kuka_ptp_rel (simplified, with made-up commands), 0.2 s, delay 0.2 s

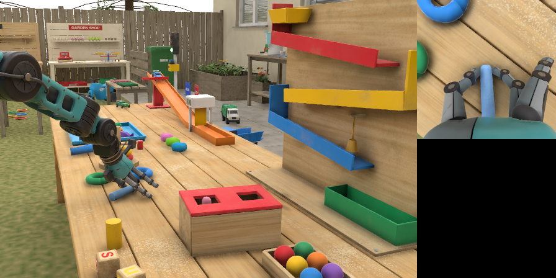R joints -43 97 32 1 19 91, 581 510 15, 40 35 -85, 66 -75 0, 18, tips 0 -18 122, 19 84 111, 0 15 123, -19 84 111. Camera 357 -718 446, 35 91 -23, 93 -36 0

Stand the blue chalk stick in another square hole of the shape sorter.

PTP_REL {A1 -0.01, A2 -3.03, A3 2.53, A4 -0.04, A5 3.56, A6 0.03}
GRIP(14.7)
